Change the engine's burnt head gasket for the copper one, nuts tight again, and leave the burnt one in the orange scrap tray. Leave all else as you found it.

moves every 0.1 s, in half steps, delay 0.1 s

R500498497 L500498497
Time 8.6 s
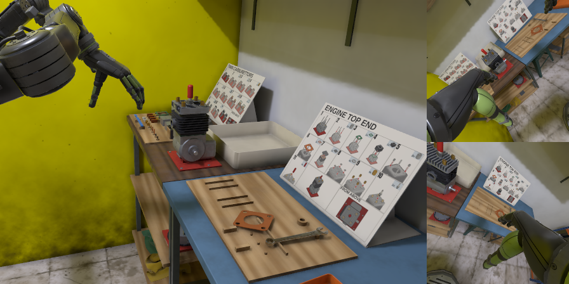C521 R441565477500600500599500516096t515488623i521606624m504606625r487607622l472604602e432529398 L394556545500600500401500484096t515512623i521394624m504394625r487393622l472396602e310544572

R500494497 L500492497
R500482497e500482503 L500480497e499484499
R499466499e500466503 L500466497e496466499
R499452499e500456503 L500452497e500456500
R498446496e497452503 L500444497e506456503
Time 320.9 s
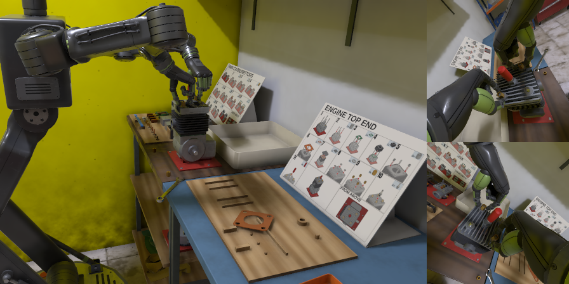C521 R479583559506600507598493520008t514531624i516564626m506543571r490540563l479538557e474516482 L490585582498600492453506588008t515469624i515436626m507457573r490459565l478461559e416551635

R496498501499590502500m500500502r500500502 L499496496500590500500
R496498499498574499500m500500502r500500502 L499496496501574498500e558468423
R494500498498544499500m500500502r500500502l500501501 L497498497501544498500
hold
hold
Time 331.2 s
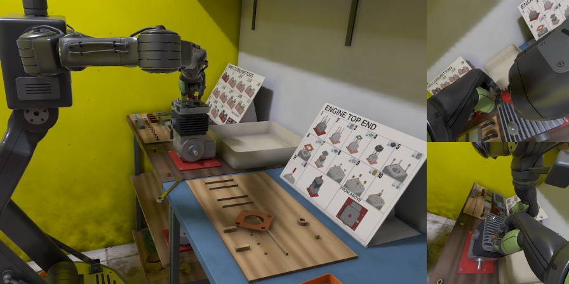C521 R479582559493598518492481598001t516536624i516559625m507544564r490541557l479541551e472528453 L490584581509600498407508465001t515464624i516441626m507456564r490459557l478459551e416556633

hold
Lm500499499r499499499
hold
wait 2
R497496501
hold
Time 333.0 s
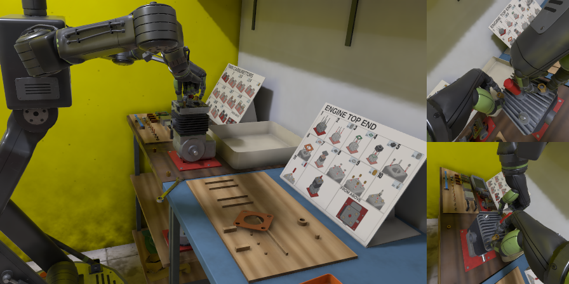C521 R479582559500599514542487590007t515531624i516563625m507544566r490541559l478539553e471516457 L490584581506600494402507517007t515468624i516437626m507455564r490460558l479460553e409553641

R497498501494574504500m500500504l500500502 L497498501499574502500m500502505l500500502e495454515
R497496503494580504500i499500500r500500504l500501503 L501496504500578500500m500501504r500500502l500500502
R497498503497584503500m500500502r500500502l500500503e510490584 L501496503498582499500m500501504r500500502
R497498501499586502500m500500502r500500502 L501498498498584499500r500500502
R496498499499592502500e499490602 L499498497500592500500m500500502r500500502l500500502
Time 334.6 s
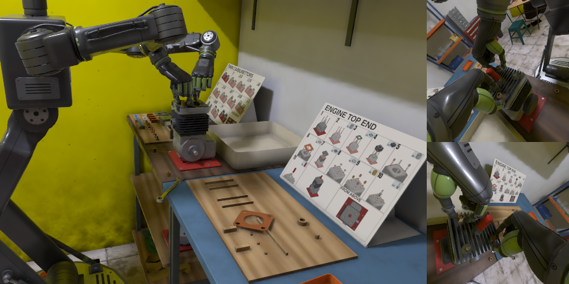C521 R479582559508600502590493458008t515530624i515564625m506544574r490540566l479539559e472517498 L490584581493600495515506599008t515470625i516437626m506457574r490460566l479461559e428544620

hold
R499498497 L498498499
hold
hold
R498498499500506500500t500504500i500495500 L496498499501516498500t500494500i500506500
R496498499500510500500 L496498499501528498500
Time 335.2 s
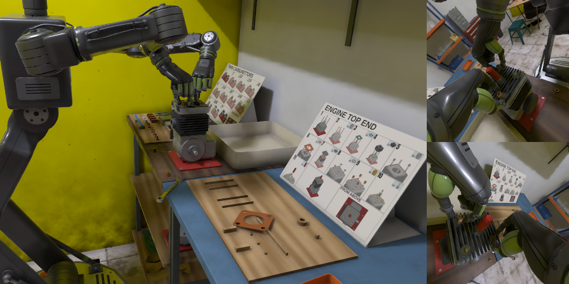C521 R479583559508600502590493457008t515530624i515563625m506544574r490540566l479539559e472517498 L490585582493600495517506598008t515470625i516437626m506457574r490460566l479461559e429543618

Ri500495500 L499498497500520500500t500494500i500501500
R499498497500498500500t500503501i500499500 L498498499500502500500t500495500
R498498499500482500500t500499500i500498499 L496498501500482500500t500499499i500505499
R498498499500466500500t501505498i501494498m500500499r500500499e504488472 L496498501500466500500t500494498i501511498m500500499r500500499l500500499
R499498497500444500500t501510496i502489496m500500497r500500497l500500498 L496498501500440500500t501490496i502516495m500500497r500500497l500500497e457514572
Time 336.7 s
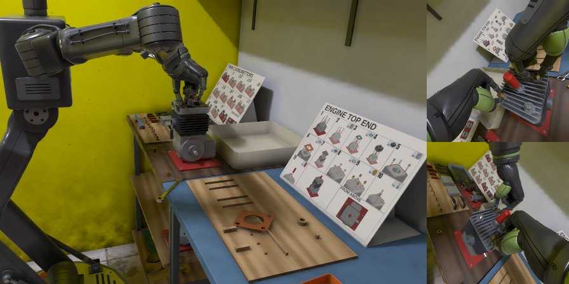C521 R479582559501599514548487587001t515535623i516558625m506544566r490541558l479540553e471515456 L490584582505600493404507526000t514464624i516441626m506456566r490459558l478459553e409550642

R499498497505458498500 L496496499501454498500
R498498499505460498500 L496498499500456500500
R500498500504458499500m500501498r499501499l500501499e509548488 L497498497500456500500t503487496m500499499r499498499
R500498500503454499500e514584486 L497498497500452500500
R498498499503454499500 L499498497500454500500
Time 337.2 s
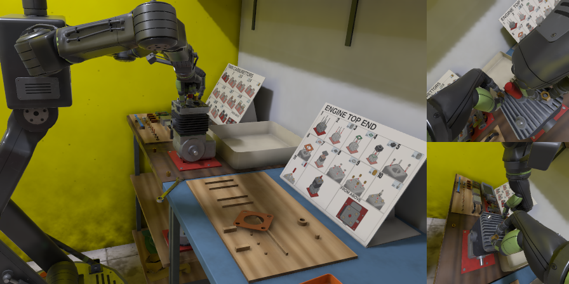C521 R479582559496598518509483598002t515535624i516558625m506545563r490542556l478541551e472523453 L490584582508600496402508482001t515464624i516441626m506455563r490457556l478459551e414552637

R498498499503470499500 L499496497500472500500
L499496497500490500500
L498498499
hold
hold
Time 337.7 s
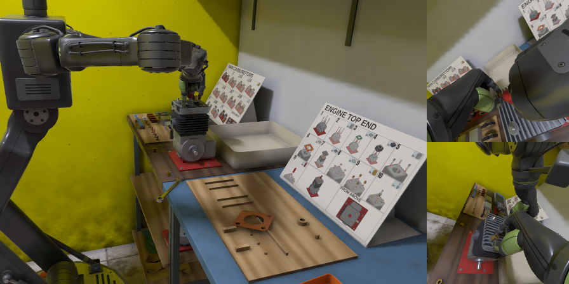C521 R479582559493598518492482598002t515535623i516558625m506546562r490542556l478542551e472528454 L490584581509600497407507465001t515464624i516442625m506455563r490457556l478459551e416552634

hold
R496496499
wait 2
R496496499500502500500t501507498i501491497 L498498499500502500500t503490497i502510497
R496496499500508500500t500503499i500497499 L498498499502506501500t501496499i501503499
R496496499500520500500t500499500i500501500 L498498499502520501500t500501500i500499500
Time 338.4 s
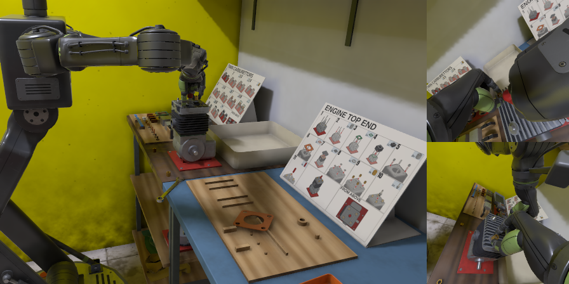C521 R479582559493598518493482598002t515535624i516559625m506546562r490542556l478542551e472527453 L490584581509600497406507466002t515465624i516442626m506455563r490457556l478459551e416552635

R496498499500534500500t500497500i500503500 L498498499500534500500t500503500i499497500
R496498501497540501500 L497498501498540499500t500504500i499496500
R496498501495542502500e495452515 L497498501498542499500
R496498501495544502500t501500500 L499498502500544500500m500500502r500501502l500501501
R496498501495544502500i500501500m500500501 L499498502500544500500m500502506r501504503l500501504e484494515
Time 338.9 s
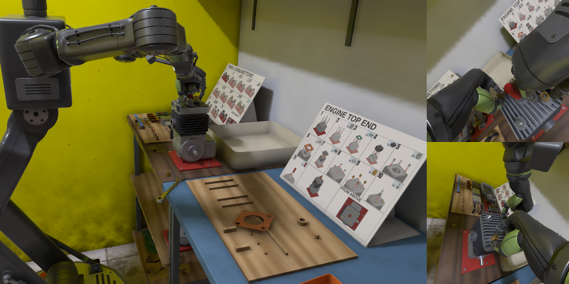C521 R479582558498599517526484595007t515532624i516562625m506545562r490542556l478542551e470516455 L490584581507600495400507499008t514469624i515437626m506455563r490457556l478459551e410552640

R497498501495546502500t500501500 L498498499500546500500m500501504r500501505l500501503e486482516
R497498501492562504500 L498498499500560500500m500501507r500501503l501501505
R497498501492578505500r500500501l500500501 L499498502500574500500r500499505
R497496503494584504500m500499501l500499501e512492572 L499498502500582500500m500500505l500500503
R497498503497584503500t500499500m500500502r500499502l500499502 L500496500500584500500r500499503l500500502
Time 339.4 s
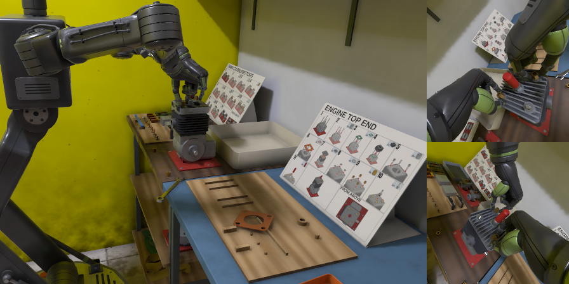C521 R479582558502599510575492566006t515533624i516563626m506545563r490542556l478542551e473515466 L490584582503600493416506553008t515469624i515436626m506457571r490459562l478460557e409550642

R497498501499584502500t500498501m500497504l501499504e504490593 L501496498500584500500m500500502r500500502
R496498499500592500500m500498504r500499506 L501498498500590500500l501500501
R496498499498600499500m500499504r500499505l500500503e494496611 L499498497500600500500m500500501
R496500499497592501500i499500500m500500502r500499504l500500502 L499498496500594500500r500501501l501500501
R496498501497578501500m500500502r500500502l500500502 L499496496500578500500l500501501e562464418
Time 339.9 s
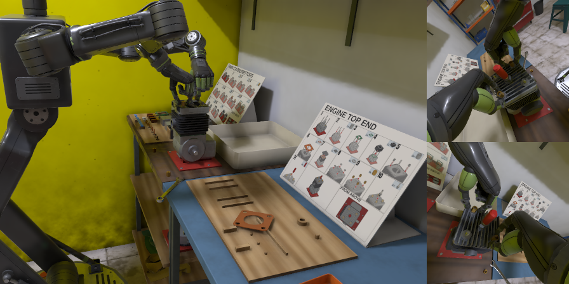C521 R479582559508600505599493487007t515531624i516563626m506543568r490541562l478540556e472514492 L491585582495600493485506599008t515469624i515436626m506457574r490459565l479460559e424548626

R494498498499550502500m500500502r500500502 L497496497501550498500
R494500498500520500500m500500502r500500502 L496496499501520498500
Rm500500502r500500502l501500501
Rt500499500m500500502
Rt500503500i500497500m500501504r500500501l501499502 Lt500497500i500504500
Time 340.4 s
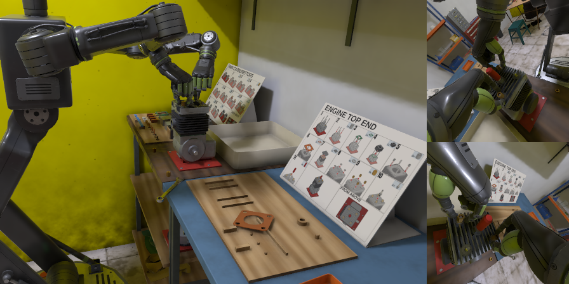C521 R479582559509600503590493458007t515531625i515563626m507543571r490540565l478540558e472516498 L490584582493600494516507599008t515469624i515436626m506457574r490460566l478461560e428545620

R499498497500508500500t500506500i501494500 L498498499500512500500t501495500i501506500
R499498497500518500500 L499498497500528500500i501506500
R499498497499514502500t500505500i500498500 L499498497502524501500t500495500i500501499
Rt501503499i501495499 Lt500495500
R498498499500488500500t501508497i501491497m500500498r500500498l500500499 L496498501501490498500t500497499i501507498
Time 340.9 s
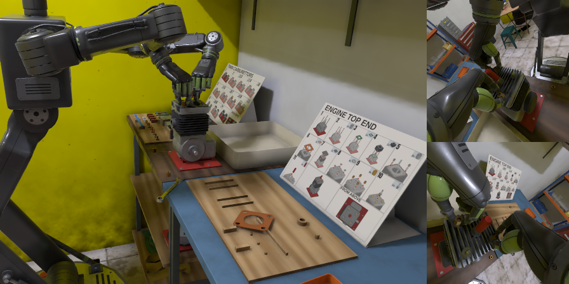C521 R479582559508600502586494450002t515534625i516560626m507544574r490540566l479539559e471517500 L491584581492600496529506595002t515465625i515439626m506457574r490460566l478461560e432542613

R498500499501472498500t501513495i502487495m500500497r500500497l500500497 L496498501501472498500t500493497i502514497m500500498r500500498l501499498
R498498499501448498500t501514495i502486495m500500497e507486458 L496500501500446500500t501489495i503518495m500500497r500500497
R499498497500424500500m500500497r500500497l501501497 L496500501500422500500m500500497r500500497l501500497
R499498497500412500500t501513496m500500497r500500497 L495498502498408499500t502488496i503515495m500500497r500500497l501500497e431520590
R499498497500408500500m500500497l501501498 L495500502498402499500i502514495m500500497r500500497
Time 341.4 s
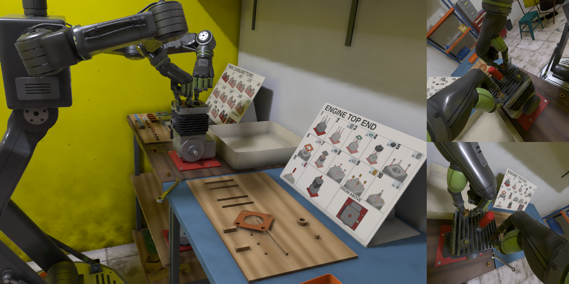C521 R479583559507600505600494494000t515536624i516558626m507544571r490540562l479540556e473514485 L491584581496600494483505598000t514464624i516442626m506456571r490460563l479461557e419548632

R499498497500410500500m500500497r500500497l500500498e502504401 L495500502498406499500m500500497r500500497l500500498
R499498497503416499500 L494498500498412499500m500500497r500500497l500500498
R498498499503420497500m500500497r500501497l500500498 L494500500498416499500e468494529
R499498497506420496500e490510428 L494500498500418500500m500500497r500499497l500499498e484524509
R499498497508420496500m500500497r500501498l500501498 L494500498500418500500e500552487
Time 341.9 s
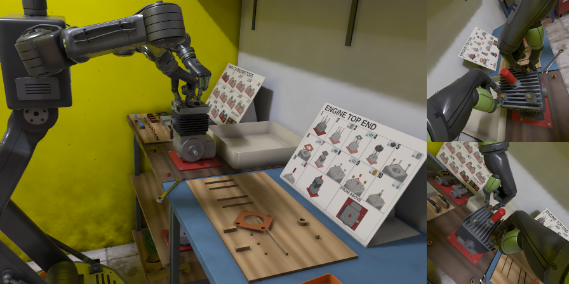C521 R479582559502599510572491569001t515536624i516558626m507544566r490541558l479541553e472516461 L490584582503600492416506554000t514464624i516442626m506456567r490460559l479460554e408549643

R498500499508434496500e487488465 L496498499499430497500m500500497l500499498
R498498499508450496500t501512496m500501498r500501499 L496498499501446498500
R498498499505458498500 L496498499500456500500t503487496m500499498r499499499l500499499
R498498499505460498500 L496500499500458500500
R499498502505460498500m500500499r499501499e508538490 L496500499500458500500
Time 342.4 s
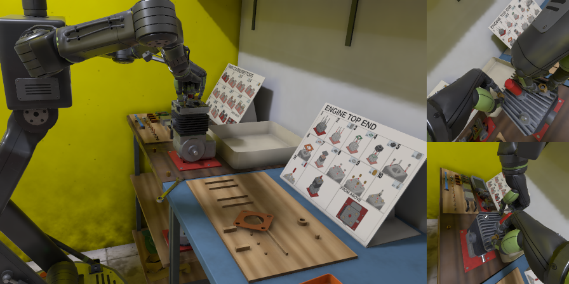C521 R479582559498599516527485595001t515536624i516559626m507545564r490542557l478541551e470513456 L490584581507600494400507500001t514465624i516442626m507456563r490459557l478459551e411554639

R499498502503456499500e516580487 L496498499500456500500t503487496r500498499
R500498500503452499500 L496500499502454501500
R498498499502464501500 L498500499502466501500
L498498499500486500500
hold
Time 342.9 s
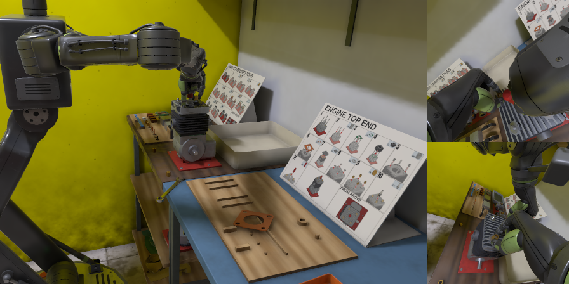C521 R479582559493598517492482598001t515536624i516558626m507545563r490542556l478541551e472528454 L490584581509600498407507465001t514465624i516442626m507455563r490457556l478458551e416554634

L496498499500500500500
hold
Rt501511497i502488496 Lt503488496i502512496
Rt500505498i501495498 L498498499500502500500t502495498i501505498
R496498501501504498500t500499500i500501500 L498500499500504500500t500501500i500499500
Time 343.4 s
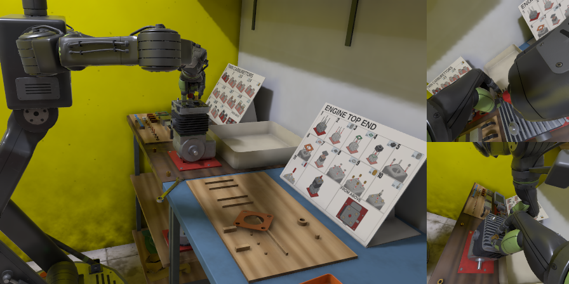C521 R479582559493598517492482598002t515535624i516559626m507545563r490542556l478541551e472528454 L490584581509600498406507465002t515465624i516442626m507455563r490457556l478458551e416554633

R496498501501516498500t500497500i500503500 L497498501500516500500t500503500i500497500
R496498499500530500500t500496500i499504500 L497498501500530500500t500504500i499496500
R496498501497540501500 L497498501500538500500t500504500i499496500
R496498501497542501500 L497498501500542500500t500502500m500500502r500501501l500501501
R496498501496542501500i500501500m500499504r500500503l500499502 L499498504500542500500r500501502l500501504
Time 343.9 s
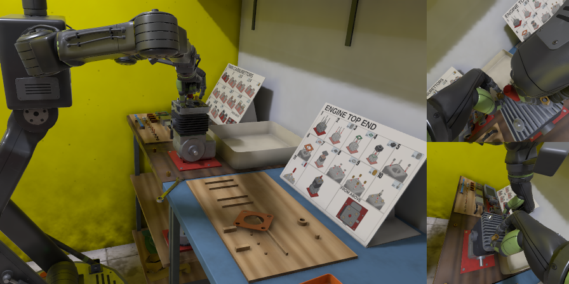C521 R479582559498598518519483597008t515531624i515563626m507545563r490542556l478541551e471517454 L490584581507600496401507493009t514470624i515437626m507455563r490457556l478459551e412554638

R496498501495542502500r500499504l501498505 L499498502498542499500m500501507r500502506l500501503
R497498501495544502500m499499508r501497504l500499504 L500496500498542499500i500501499m500501504r500501504l501501505e486492514
R497498501494554504500r500499505 L498498499500552500500m500502505r500501506l501501504e486468520
R497496501494568504500m500500503r500499505l500500502 L498498499502568501500m500501504r500501505l501501504e491450520
R497496501494578504500m500500502 L499498504500576500500
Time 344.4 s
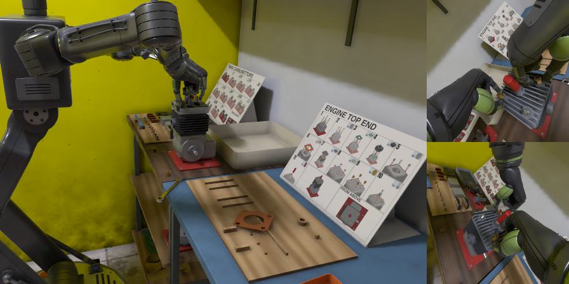C521 R479582558501599512563490577008t515531624i515564626m506543571r490540563l478540556e472515460 L490584581504600493409506541008t514470624i515437625m507458571r490459564l479461558e408548643

R497498503496582505500m500500502e512490579 L501496504498580499500e516494491
R497498503497584503500r500500502l501500502 L500498500500584500500m499499502r500500501l500500501
R497498501497588501500m500500502 L501496498500588500500
R496500499499596502500m500500502e497498607 L499500496500596500500
R496500499500598500500l500499501 L499498496500598500500
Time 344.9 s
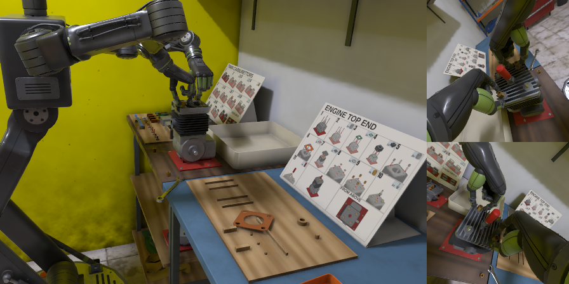C521 R479582559506600507600494505008t515531624i515564626m506543573r490540566l479540559e473513484 L490585582497600492467506594008t514470624i515437625m506457573r490460566l479461560e418548634

R496498499498586499500e489506590 L499496496500586500500m500500501
R494500498497566501500 L497496497500566500500e553472426
R494498498499534502500 L496496499501534498500
R496498499499510502500
hold
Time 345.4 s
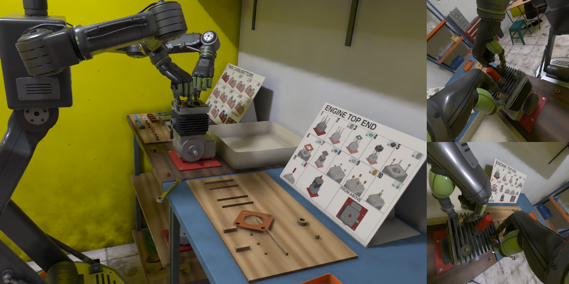C521 R479582559508600503590494458008t515531624i515564626m506543574r490540566l478539559e471514498 L490584582493600494515507599008t514470624i515436625m506457574r490460566l479461560e428544620

hold
R499500497500506500500t500504500i501493499 L500500500502514501500t500496500i500504500
R499500497500510500500 L501500498502526501500
Rt500504500i500494500 L497498497500518500500t501496500i500499500
R498498499500498500500t500504500i500501500 L496498499500502500500t501496500
